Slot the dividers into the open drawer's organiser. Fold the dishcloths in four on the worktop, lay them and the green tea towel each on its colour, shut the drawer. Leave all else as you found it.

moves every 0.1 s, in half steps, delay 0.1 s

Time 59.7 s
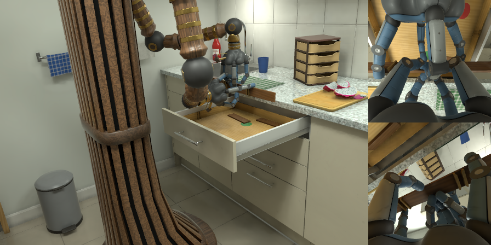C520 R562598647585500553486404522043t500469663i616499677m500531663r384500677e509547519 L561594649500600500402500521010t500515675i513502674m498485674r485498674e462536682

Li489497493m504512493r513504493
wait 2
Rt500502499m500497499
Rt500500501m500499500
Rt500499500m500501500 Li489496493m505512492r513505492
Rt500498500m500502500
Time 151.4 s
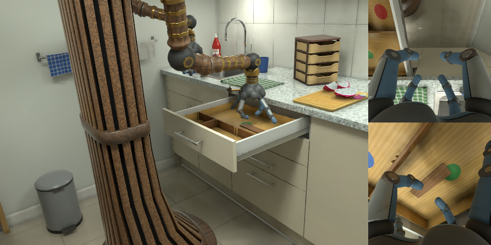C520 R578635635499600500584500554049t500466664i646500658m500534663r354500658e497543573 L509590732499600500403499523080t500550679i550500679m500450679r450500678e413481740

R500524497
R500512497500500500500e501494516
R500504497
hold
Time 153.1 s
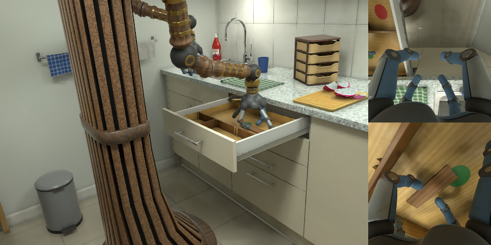C520 R579648634500600500586500551049t500466664i646500658m500534663r354500658e499541577 L509590732499600500403499523080t500550679i550500679m500450679r450500678e413481740

R501512496
R500510497
R500504497
hold
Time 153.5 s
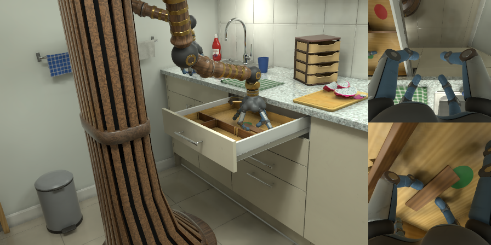C520 R579651634500600500586500550049t500466664i646500658m500534663r354500658e500541578 L509590732499600500403499523080t500550679i550500679m500450679r450500678e413481740

R498500496
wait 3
R500500497
R500502497
R500502497
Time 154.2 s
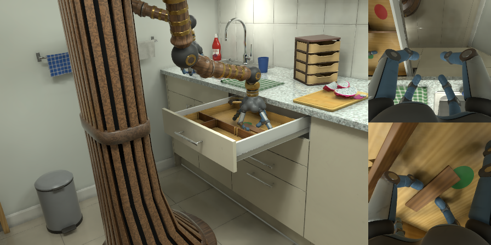C520 R579651634500600500586500550049t500466664i646500658m500534663r354500658e500541578 L509590732499600500403499523080t500550679i550500679m500450679r450500678e413481740

R500502497
R500504497
hold
Rt500500501
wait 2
R500502497
Rm501500501
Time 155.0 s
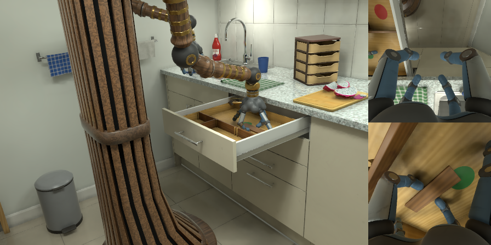C520 R579651634500600500586500550048t500466663i646500658m500534663r354500658e500541578 L509590732499600500403499523080t500550679i550500679m500450679r450500678e413481740

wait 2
Rt500505500m500495500
hold
Rt500503500m500495500
Rt500497500m500499499
R498502496t500500499i496500503m500496497r503500503
Rt500502498i492500506m500494496r507500506
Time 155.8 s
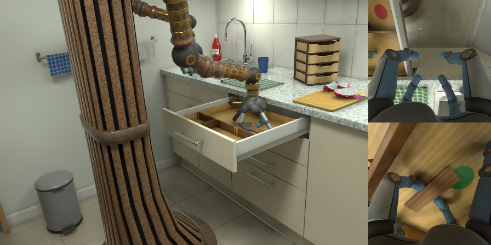C520 R579651634500600500586500550042t500468663i646500658m500531663r354500658e500541578 L509590732499600500403499523080t500550679i550500679m500450679r450500678e413481740

Ri492500506r507500506
Rt500503499i492500506m500494498r508500506
R500500497i492500506r508500506
R500502497t500504498i492500506r508500506
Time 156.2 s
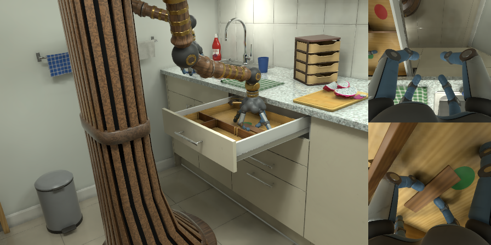C520 R579652634500600500586500550041t500469662i638500664m500529662r361500663e500541578 L509590732499600500403499523080t500550679i550500679m500450679r450500678e413481740

Ri492500505m500494498r508500506
Ri492500505m500494497
hold
Rt500505498i492500505r508500506
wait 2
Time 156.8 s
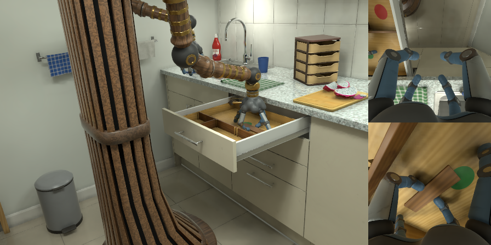C520 R579651634500600500586500550040t500469662i636500665m500529662r362500664e500541578 L509590732499600500403499523080t500550679i550500679m500450679r450500678e413481740

R498500496
R498496496
R500492497i492500505m500493497r508500505
R500488497i492500505
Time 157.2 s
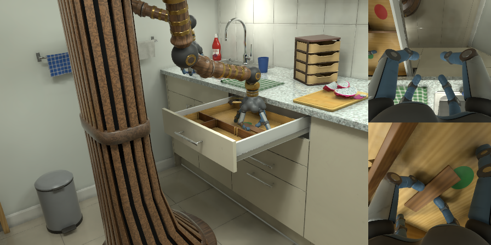C520 R579651634500600500586500550040t500469662i632500667m500529662r366500667e500541578 L509590732499600500403499523080t500550679i550500679m500450679r450500678e413481740

R498484496
R500480497i494500504r507500504
R498480499i494500503r508500505
R498480499i494500504m500493496r508500504
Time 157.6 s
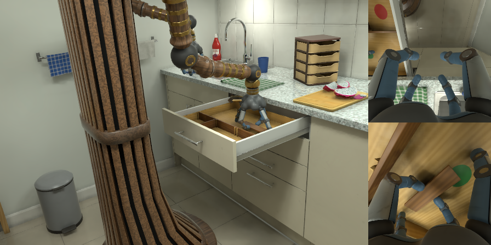C520 R579648634500600500586500550040t500470662i625500672m500529663r372500671e499542577 L509590732499600500403499523080t500550679i550500679m500450679r450500678e413481740

R500480497t500504498i494500503
R500480497i494500503
R500480497r504500501
R500480497
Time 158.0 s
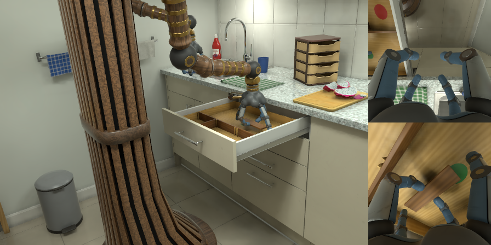C520 R579644634500600500586500550040t500469663i618500676m500529663r380500675e498542575 L509590732499600500403499523080t500550679i550500679m500450679r450500678e413481740

R498480496
R498482496
R500484497
R500486497
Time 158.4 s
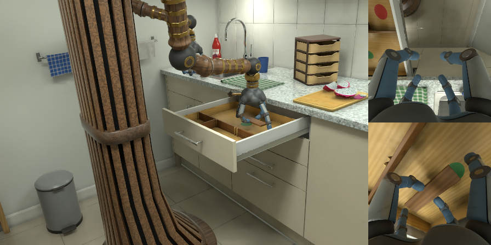C520 R579639634500600500586500550040t500469663i616500677m500529663r384500676e497543574 L509590732499600500403499523080t500550679i550500679m500450679r450500678e413481740

R500490497
hold
R498498499
hold
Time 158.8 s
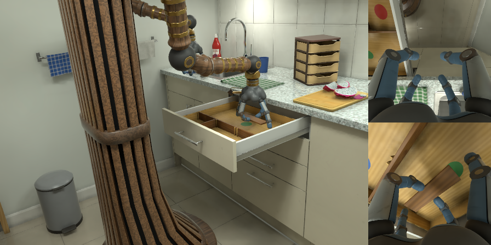C520 R579638634500600500586500550040t500469663i616500677m500529663r384500676e497543574 L509590732499600500403499523080t500550679i550500679m500450679r450500678e413481740

hold
hold
R498494496501500498500 L501498496
R498490496 L505496494
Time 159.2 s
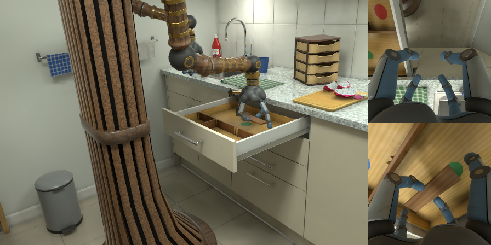C520 R579638634500600500586500550040t500469663i616500677m500529663r384500676e497543574 L509590732499600500403499523080t500550679i550500679m500450679r450500678e413481740

R495484496502500497500 L512494491e516496505
R492478497504500495500 L517492487
R492470494503498492500e487508471 L521492485
R491462496504498491500e488512462 L526490482
